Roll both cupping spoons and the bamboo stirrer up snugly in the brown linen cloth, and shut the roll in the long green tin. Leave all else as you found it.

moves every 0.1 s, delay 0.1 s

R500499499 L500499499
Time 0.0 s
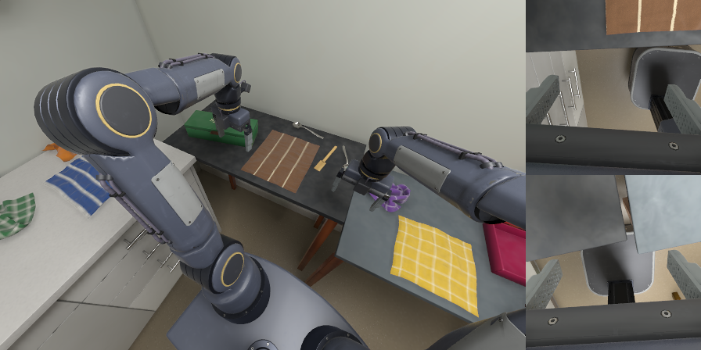C552 R567628327500600500582500443110e571539255 L473610371500600500582500443110e449534298

B502503501
B506511504
B513522507
B519533510
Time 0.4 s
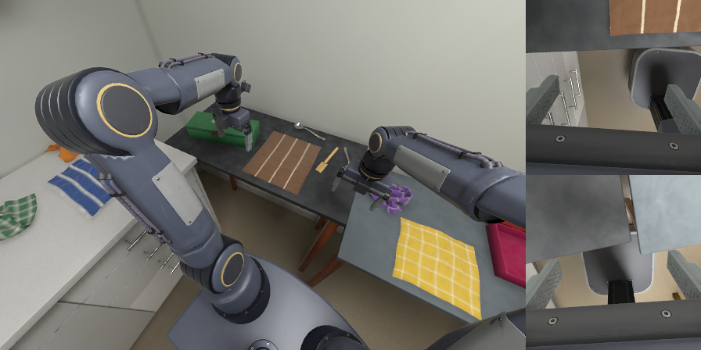C552 R567628328500600500582500443110e571539255 L473610371500600500582500443110e449534298

B524543513
L498501501 B526548516
B529553518
B530555518
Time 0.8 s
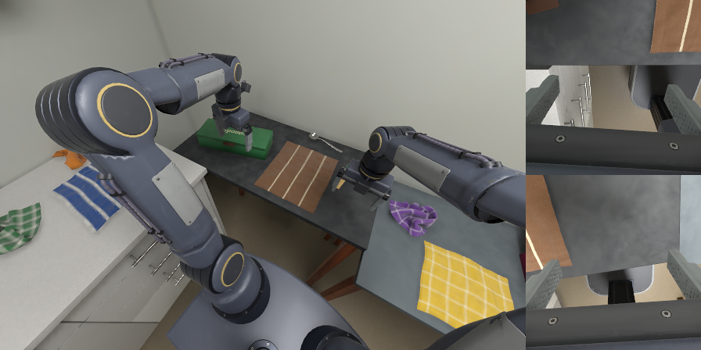C552 R567628327500600500582500443110e572539252 L473610371500600500582500443110e450534296

B530554517
B529551516
B526546515
B521537512
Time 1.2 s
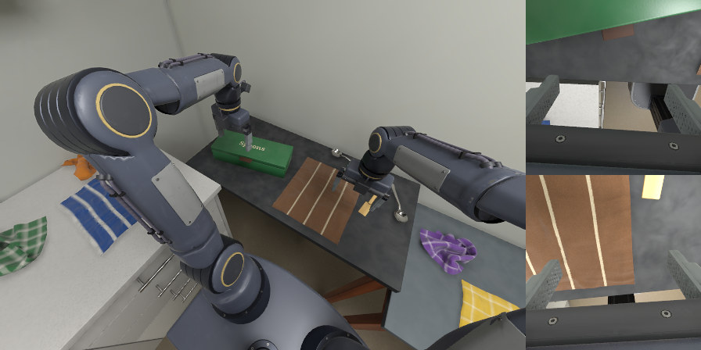C552 R567628327500600500582500443110e572539251 L473611371500600500582500443110e450534295

R501499496 B516529509
B510517506
B503506503
hold
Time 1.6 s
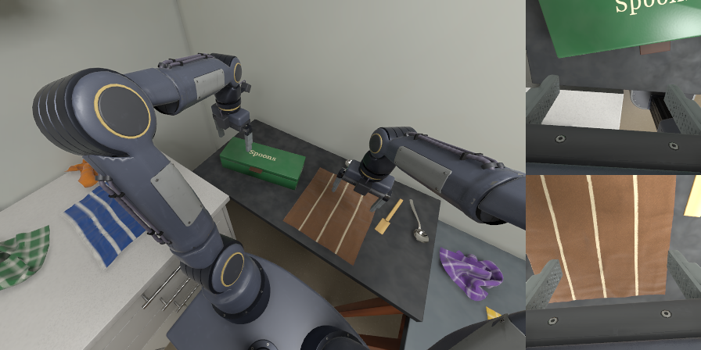C552 R567628326500600500582500443110e572538253 L473611370500600500582500443110e449534297

hold
hold
hold
hold
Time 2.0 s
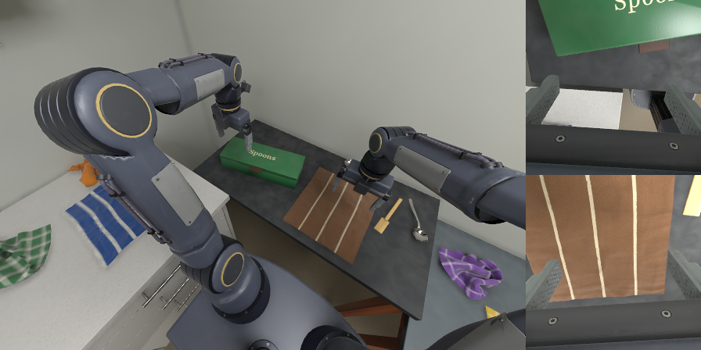C552 R567628327500600500582500443110e571539255 L473611371500600500582500443110e449534298

hold
R502500498500500500460 L502499498500501500460
R510501498500499500460 L510502499501504500460
R521504498500497500460 L521504499501508499460
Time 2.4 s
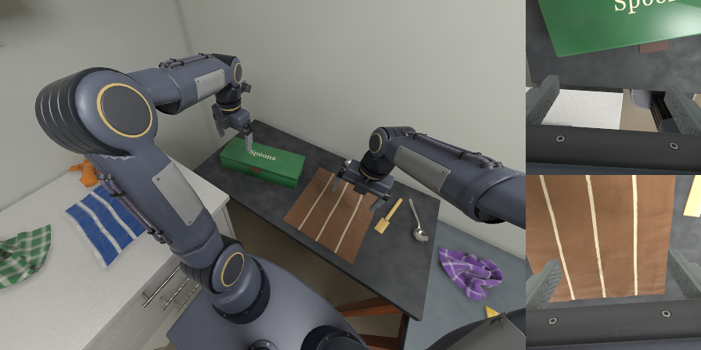C552 R567628327500600500582500443110e571539255 L474611371500600500581500442110e449534299

R537507496500494500460 L538508499502514498500
R551510495500492500460 L552511500503519497500
R559512495501491500460 L559513500503522497460
R560513494501491500500 L560514499503523497460
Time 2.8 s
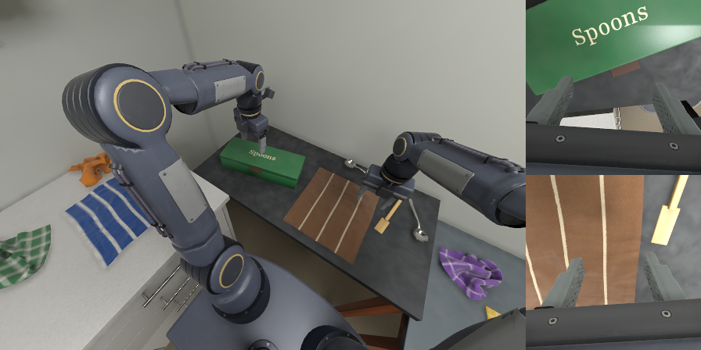C552 R585632326500600500587500451054e577540255 L491615372503600502566500424075e452535303

R560513494500491500500 L561514499504523497469
R560512494500491500500 L561514500505523497500
R561512495500491500500 L562514500505523498500
R558512495500491499500 L562514500505523498500
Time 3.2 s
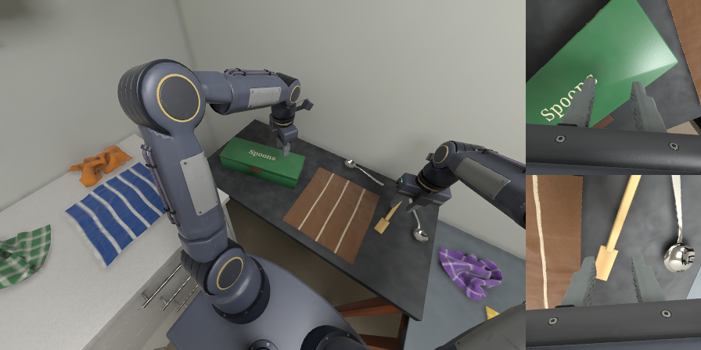C552 R612638324499600500593500464036e588546256 L518622372508599506535503406036e461537313

R546509495501492499500 L560514500505523498500
R533506496501495500500 L559513500505523498500
R518503498500497500500 L561514500506523498500
R506501499 L562515500506523498500
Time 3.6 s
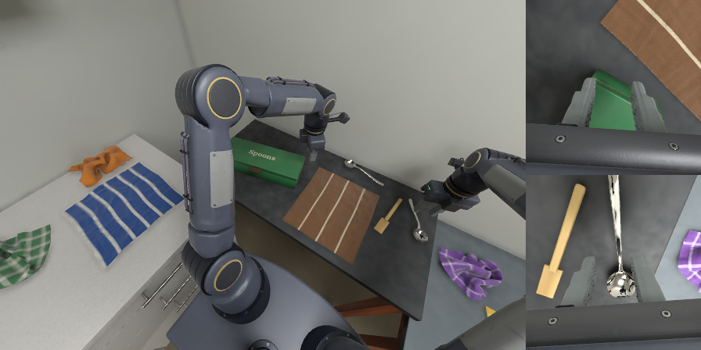C552 R630642323499600500596501473036e597553258 L545628373513599510501510400036e475542323

R500499499500500499500 L560514500506523499500
L560514500507523499500
L561514500508523499500
L559513501507522499500
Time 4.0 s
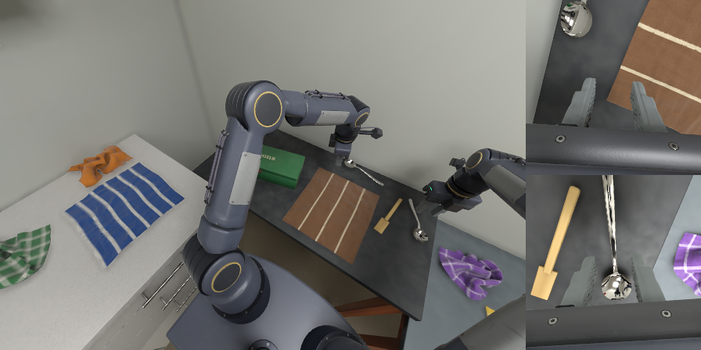C552 R631642323500600500596500474036e597553258 L572635373518597513467519407036e493552330

L559513501507522500500
L554512501507520500500
L540509501506515499500
L526506500504510499500
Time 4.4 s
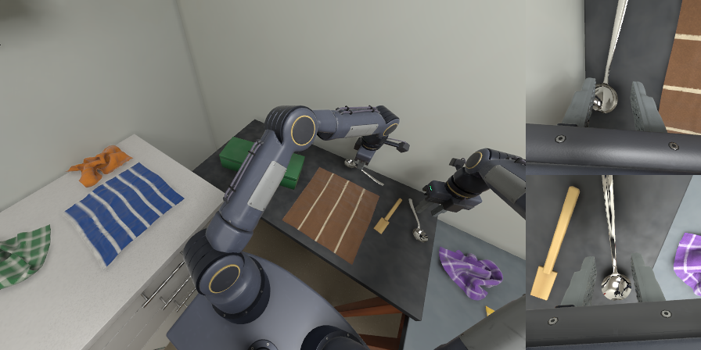C552 R630642323500600500596500473036e597553258 L596641374522596516440527424036e511565333

L512502501503505499500
hold
hold
hold
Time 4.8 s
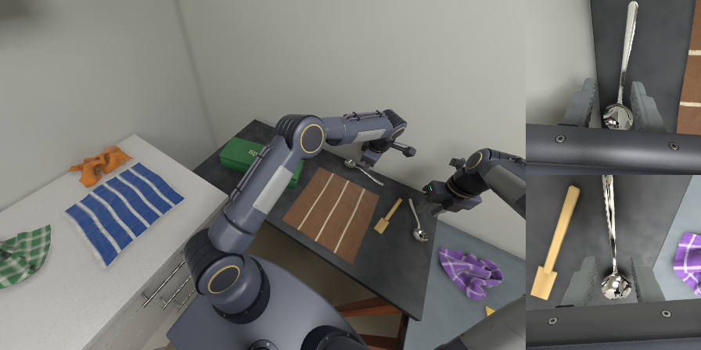C552 R630642323500600500596500473036e597553258 L601642374524595518435529430036e517570332

hold
hold
L498498499
R498499499
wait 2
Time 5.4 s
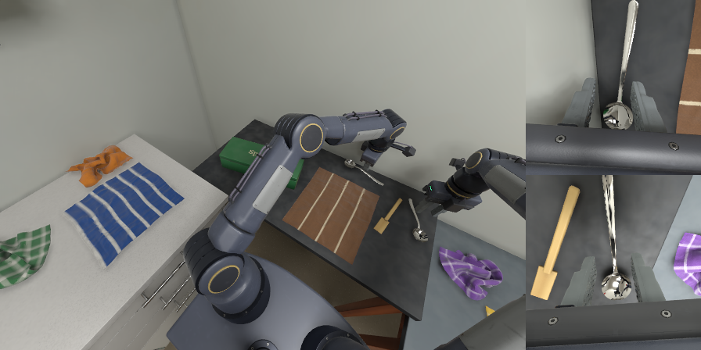C552 R630642323500600500596500473036e597553258 L601642374524595518436530429036e516570332

hold
R500508500 L499508500
R500518500 L499517500
R500525499 L498523500
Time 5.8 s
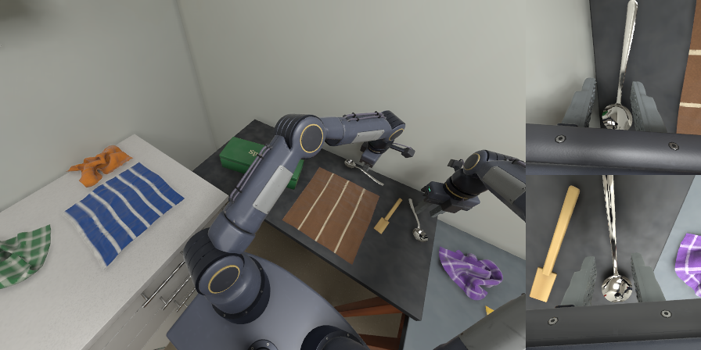C552 R630644323500600500596500473036e598554258 L601644374524595518436529429036e517570333

R499526499 L499523499
R499520499 L499516499
R499512499 L499508500
R499504499
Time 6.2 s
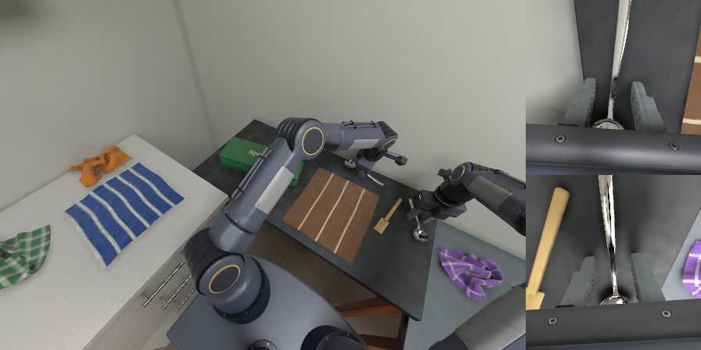C552 R630654323500600500596500473036e599557261 L601653374524595518436529429036e518573334

R499501499
hold
R499499500500500500464 L499499499500500500464
hold
hold
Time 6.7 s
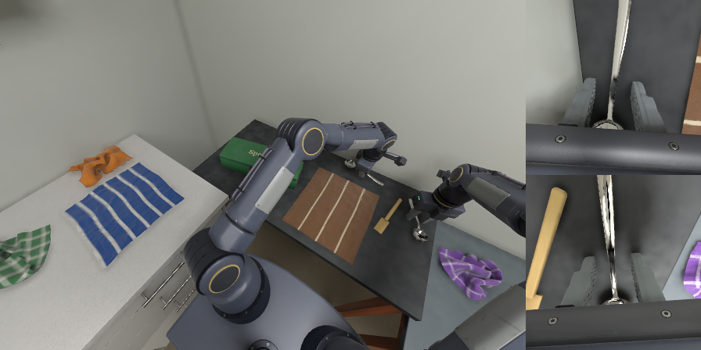C552 R631655323500600500596500473036e600558261 L601653374524595518436529429036e518574334

hold
hold
hold
hold
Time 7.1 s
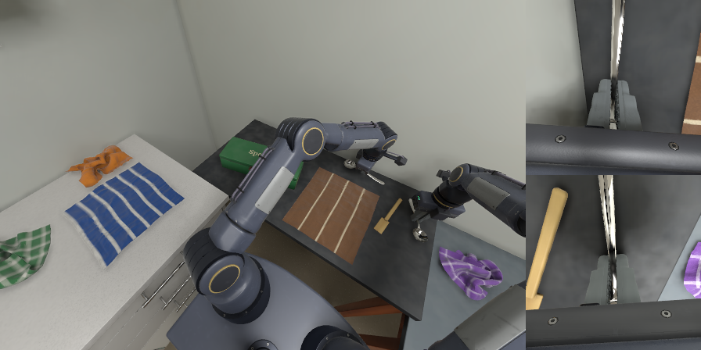C552 R630655323500600500596500473006e600558262 L601653375524595518436530429005e518574334

hold
R499494499 L498496499
R498487499 L497489499
R493478500500497500500 L493477498499500501500
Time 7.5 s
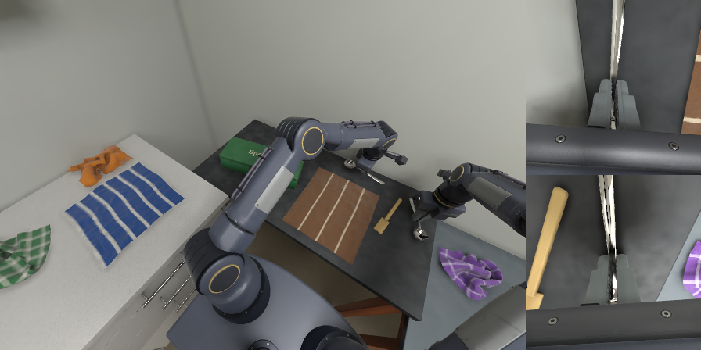C552 R630654323500600500596500473006e600557261 L601651374524595518436530429000e517573334

R487473501500494500500 L488468497
R488481500 L490476497
hold
hold
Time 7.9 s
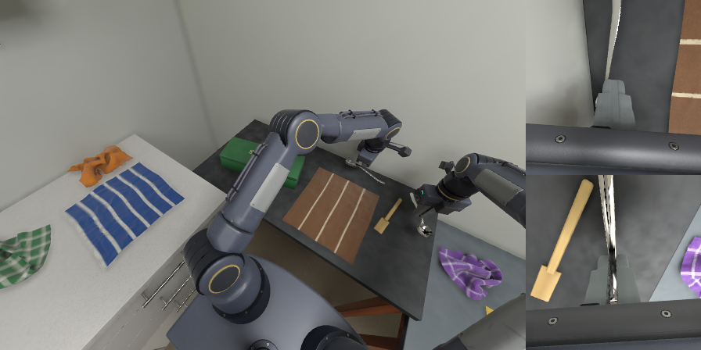C552 R627646323500600500598500479006e597553259 L598642374523596517435529429000e514568333

R500499500 L500502502501500500515
L499504503503501499500
L499507505504501499500
L499510508505501499500
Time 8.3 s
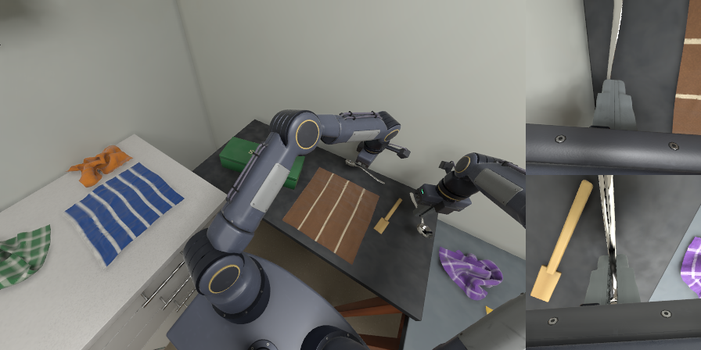C552 R627646323500600500598500479006e597553258 L598644375524595519435531430006e514568333

L499512509505501499500
L500511508505501498500
L501511506
L501511504
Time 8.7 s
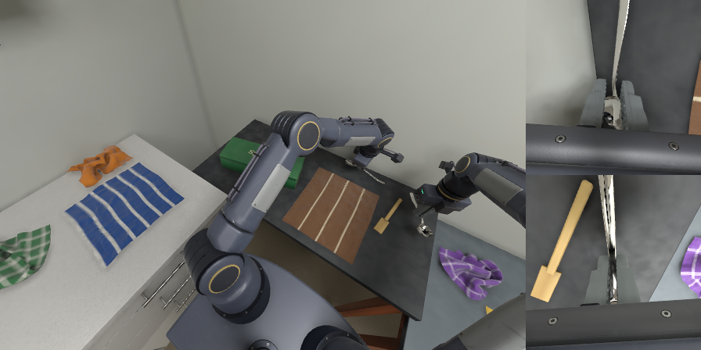C552 R627646323500600500598500479006e597553258 L598649379526593526435537434015e514569333

L502511504501500500500
L502510503
L501506501
L499503500
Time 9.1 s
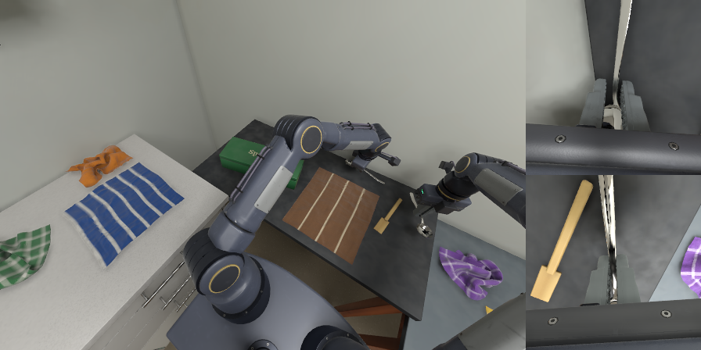C552 R627646323500600500598500479006e597553258 L599653380526593526435537434015e516572334

L497500497498500502500
L494500494496500504500
L491500491493500507500
L487501489490500510500
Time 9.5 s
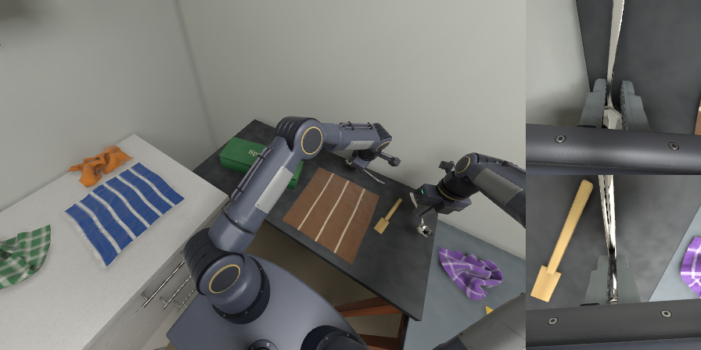C552 R627646323500600500598500479006e597553258 L598654379522595523433532433015e517573334

L486502487488500512500
L486501486487500513500
L488501488489500511500
L491500491493500507500
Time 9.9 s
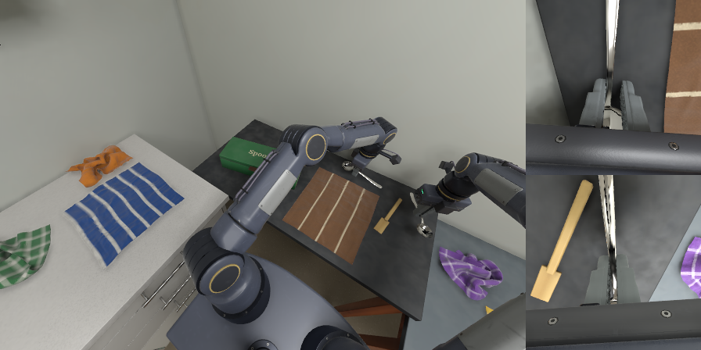C552 R627646323500600500598500478006e597553258 L593655374505600505430507429015e521579335

L495500495497500503500
L498499498499500501500
hold
hold
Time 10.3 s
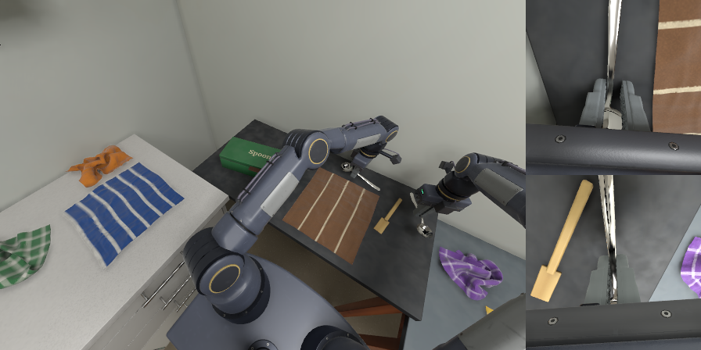C552 R627646323500600500598500479006e597553258 L591655372500600500430500429015e523582335

hold
hold
L499500499500500500485
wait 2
L498499500
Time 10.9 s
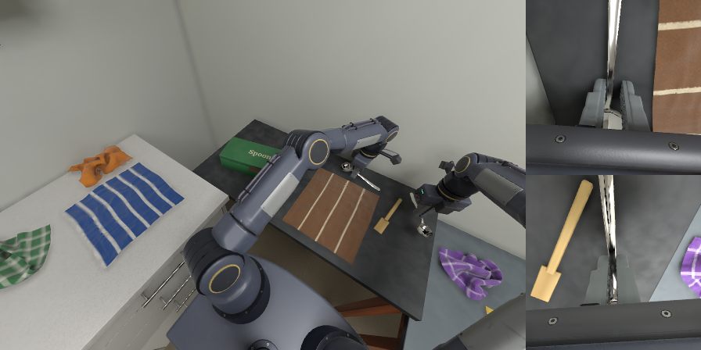C552 R627646323500600500598500478006e597553258 L591656372500600500430500429013e523583335

hold
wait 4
L499499499
L499499498
hold
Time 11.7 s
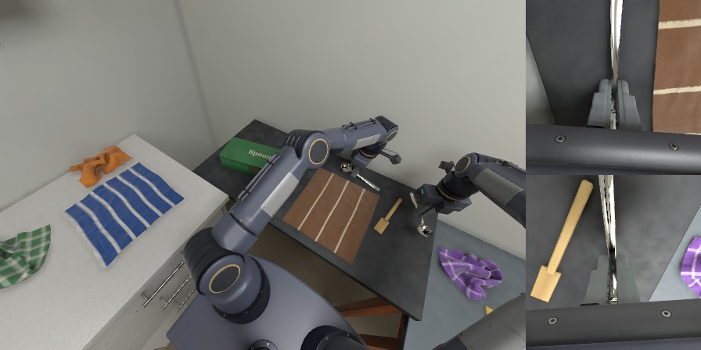C552 R627646323500600500598500478006e597553258 L591656372500600500430500429005e523583335

hold
hold
R489499500500496500500 L499494499
R477498501500491500500 L498487499
R461496502500484499500 L494476499
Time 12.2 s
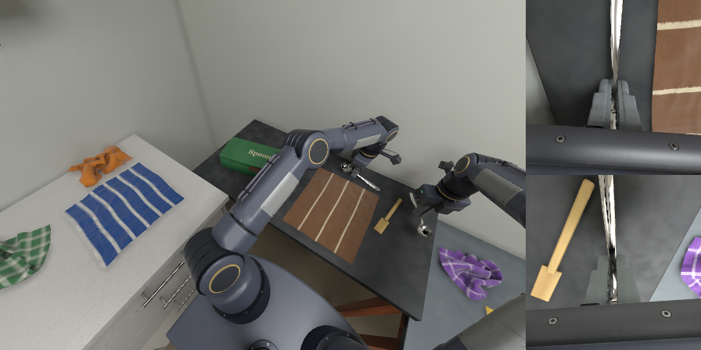C552 R627646323500600500598500479006e596553258 L591655372500600500430500429005e523582335

R449496503500478500500 L487468498
R440496504500475500500 L474465495
R438495504500474500500 L461466493500499500500
R437495504500473500500 L451469491
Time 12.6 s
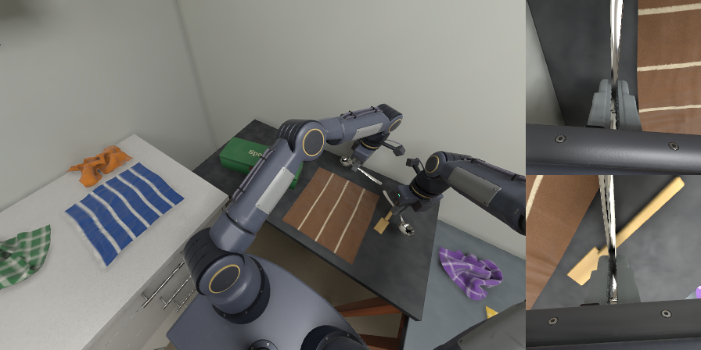C552 R605645324500600500599500511006e590548257 L585643371500600500429500429005e516572334

R437496504500473500500 L445474490
R438496504500474501500 L442483490
R439497504500474501500 L440490489499499501500
R444501503500476500500 L438495488
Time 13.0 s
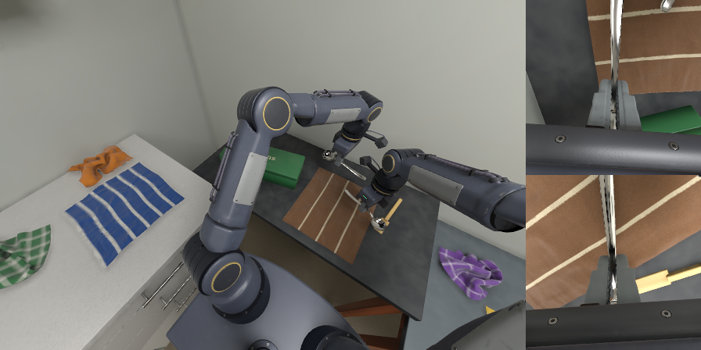C552 R578643326500600500587500549006e584545258 L563632367500600500430501428005e495554332

R454507502500481500500 L438498488500499500500
R470516502500488500500 L438499488500499500500
R485523500500494501500 L438499488
R495522499 L441499489500499501500
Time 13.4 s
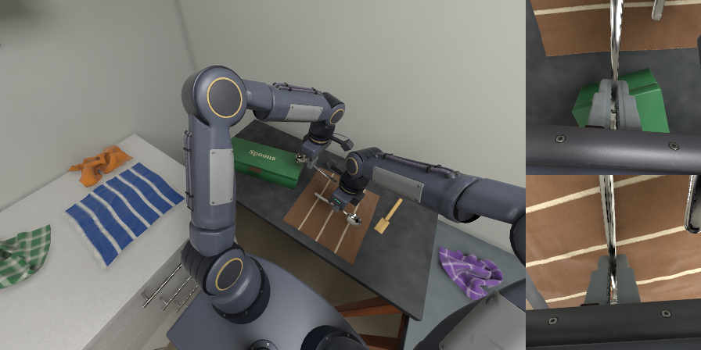C552 R560645327500600500570500571006e578546264 L540631362501600500431501427005e473543324

R500516499 L446499489
R501510499 L458499491
R501504499 L474499494
R501501499 L488499497
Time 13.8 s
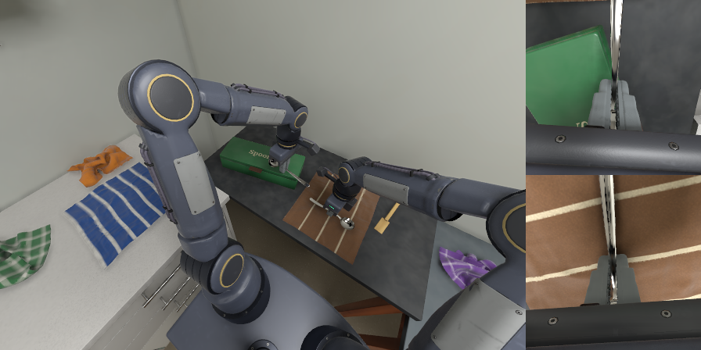C552 R557654328499600500568500573006e579549268 L514631357500600500432501426005e458537313

L496500499
hold
hold
hold
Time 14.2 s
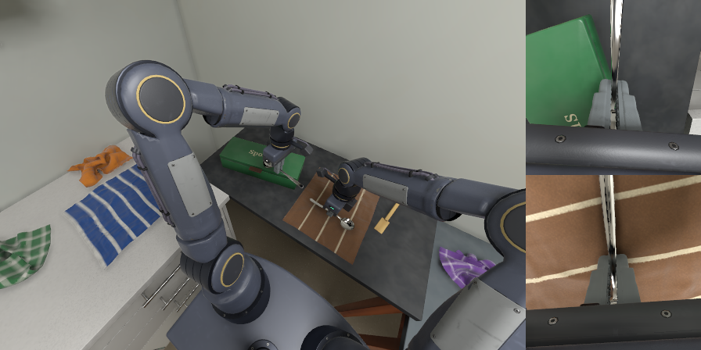C552 R557655328500600500568500573006e579549268 L510631357500600500432500427005e457537312

hold
L501498499
R501499498 L502498498
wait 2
R500499499500499499500
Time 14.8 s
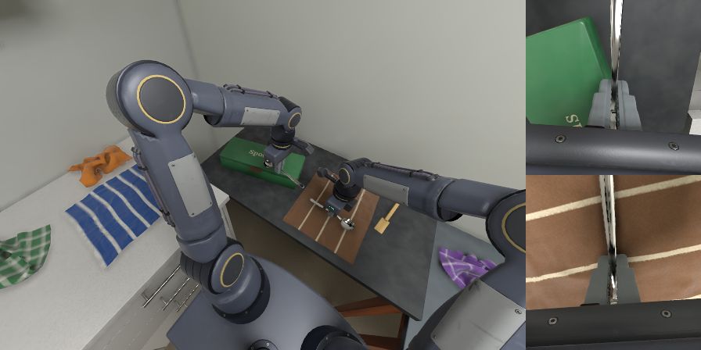C552 R558655327499600500568500573006e579549268 L511631357500600500432500427005e457537312

hold
R500500499500500500511
hold
hold
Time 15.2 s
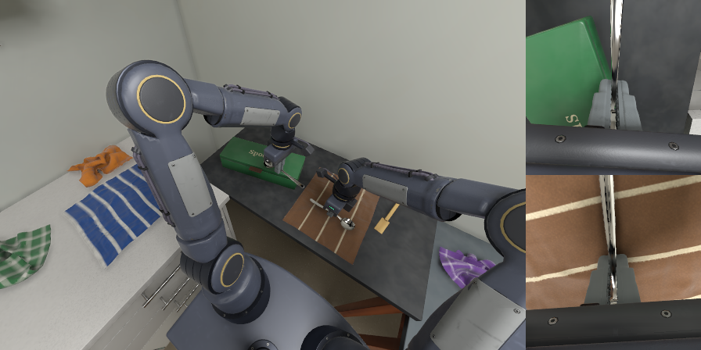C552 R558655327500600500568500574006e578549268 L511631357500600500432500427005e457537312

hold
hold
hold
R500496499
R500492498
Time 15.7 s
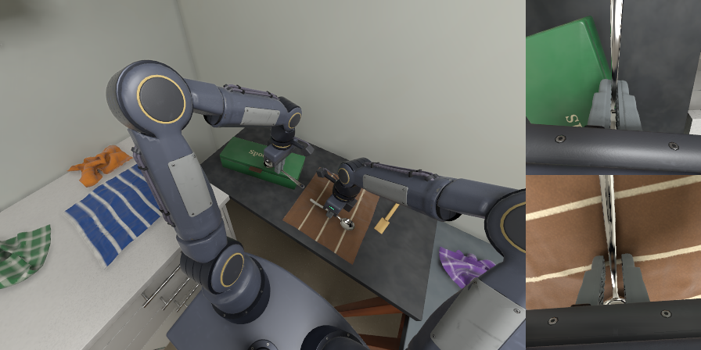C552 R558655327500600500568500574017e578549268 L511631357500600500432500427005e457537312

R502484498500502500519 L503498496
R505476499500504500500 L510496491
R512475499500511500500 L521492482
R523482498500521500500 L533489472
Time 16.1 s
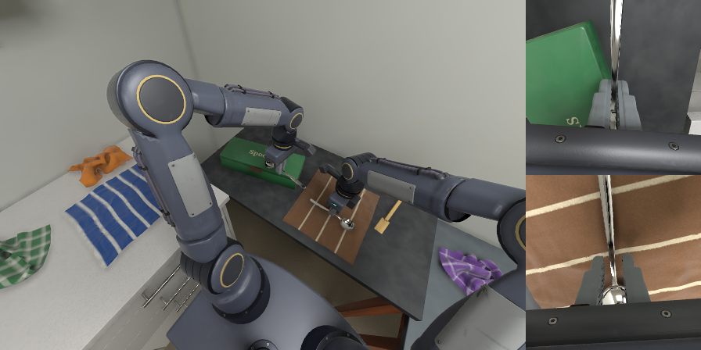C552 R559648327500600500570500572025e579547265 L513630355500600500432500426005e457537312

R532490498500529500500 L542491465
R538495498500533500500 L546497462
R539498499501535500500 L545506462
R540499498500536500500 L544514463
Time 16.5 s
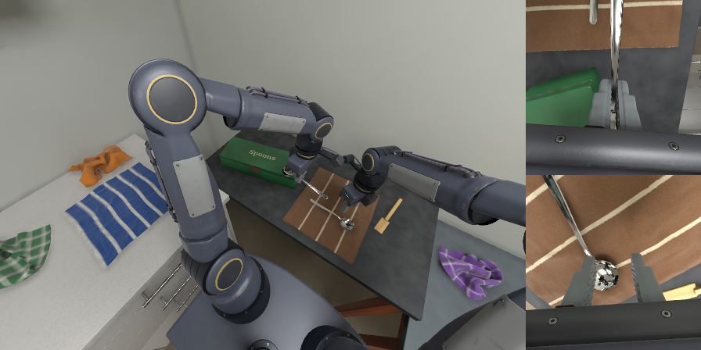C552 R571643327500600500592500539036e580545260 L530627342500600500432500427005e464537313

R539498498500535500500 L538523468
R539498498500535500500 L530534474
R539498498500536499500 L520540481
R539499498500536499500 L511539490
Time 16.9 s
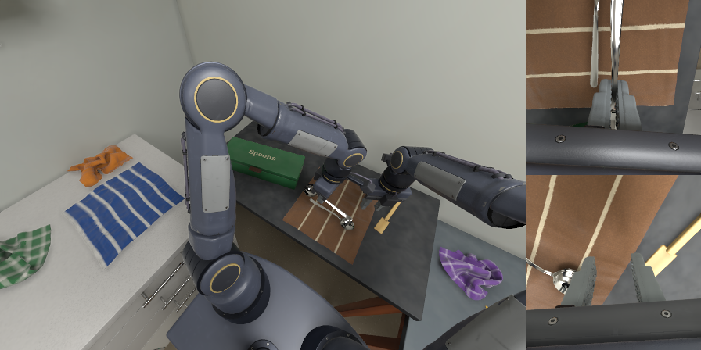C552 R586643327499600500600501492036e583545259 L545635330499600500432500427005e479540319

R538499499500534500500 L504534496
R534499499500530500500 L500525498
R527498499500524499500 L499516499
R516498498500515499500 L499508499
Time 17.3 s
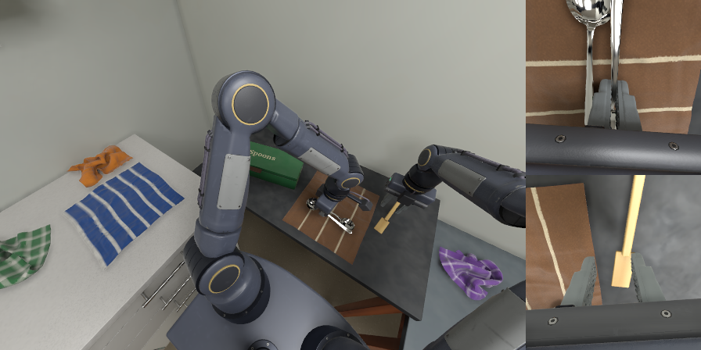C552 R603642327500600500582500443036e585547260 L549652326500600500432500427005e489545323

R507499499500508500500 L499504500
hold
hold
hold
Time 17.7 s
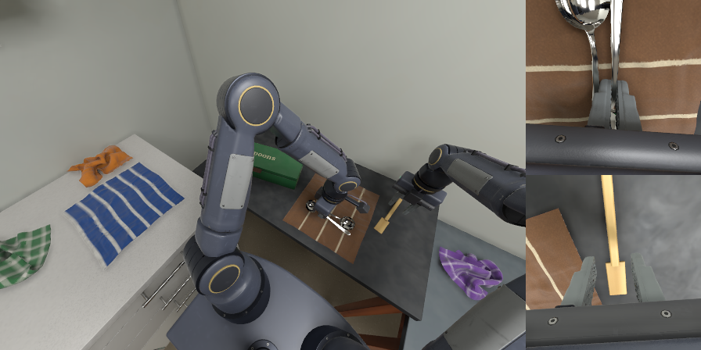C552 R610642327500600500569500428036e586548261 L549655326500600500432500427005e490546324

hold
hold
L499499499
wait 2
L499499500
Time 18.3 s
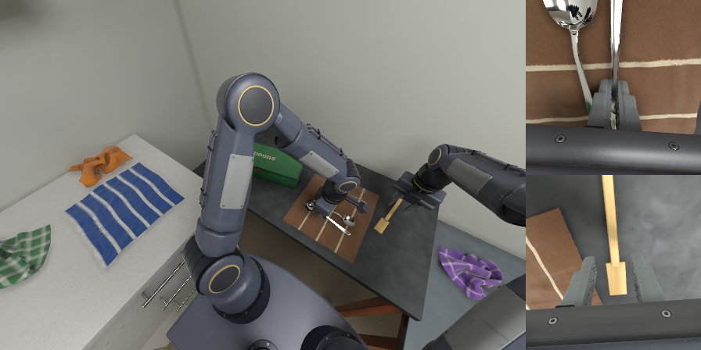C552 R610642327500600500569500428036e586548261 L549655326500600500432500427005e490545324

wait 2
R499509499
R499518499
R499525499
R500527499
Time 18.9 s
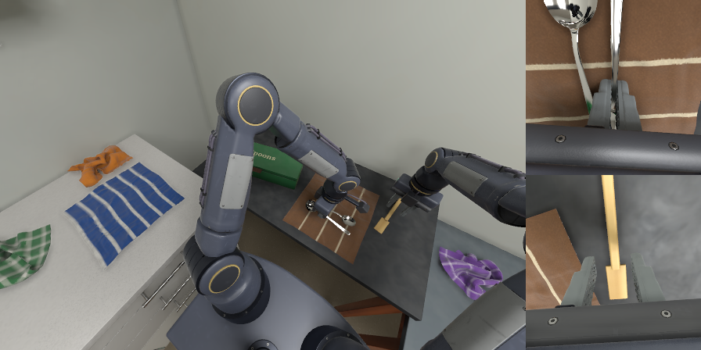C552 R610646327500600500569500428036e586549263 L549655326500600500432500427005e490545324

R500522499
R500512499
R499504500
hold
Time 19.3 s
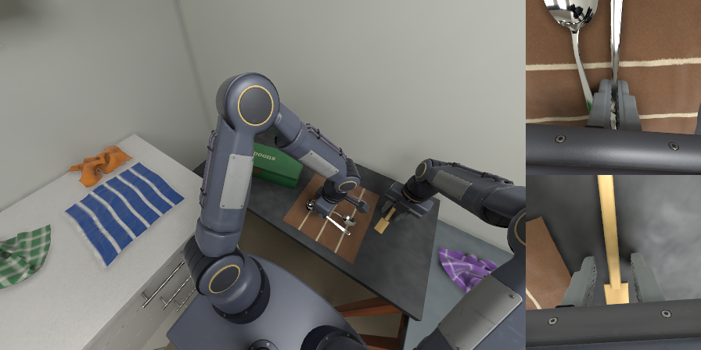C552 R610655327500600500569500428036e587552266 L549655326500600500432500427005e490545324

hold
R499499499500500500464 L499500499500500500512
hold
hold
